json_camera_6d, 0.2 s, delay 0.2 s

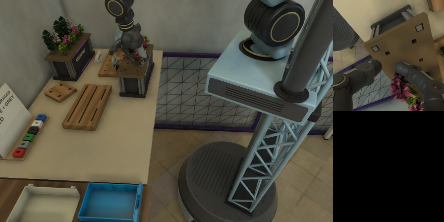R -137 -226 984, 8 55 83, -80 -46 38, 21, tips 0 -24 176, 30 125 157, 0 21 178, -30 125 157. Base. Camera 1521, 0 -71 -70
{"arm": {"position": [-0.137, -0.226, 0.984], "rotation": [-0.591, 0.699, -0.403, -0.802, -0.458, 0.382], "gripper": 0.021, "thumb": [0.000, -0.024, 0.176], "index": [0.030, 0.125, 0.157], "middle": [0.000, 0.021, 0.178], "ring": [-0.030, 0.125, 0.157]}, "base": [0.000, 0.000, 0.000]}

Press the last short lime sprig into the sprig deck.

{"arm": {"position": [-0.137, -0.237, 0.973], "rotation": [-0.591, 0.699, -0.403, -0.803, -0.458, 0.382], "gripper": 0.026, "thumb": [0.000, -0.027, 0.176], "index": [0.030, 0.126, 0.156], "middle": [0.000, 0.025, 0.178], "ring": [-0.030, 0.125, 0.157]}, "base": [0.000, 0.000, 0.000]}
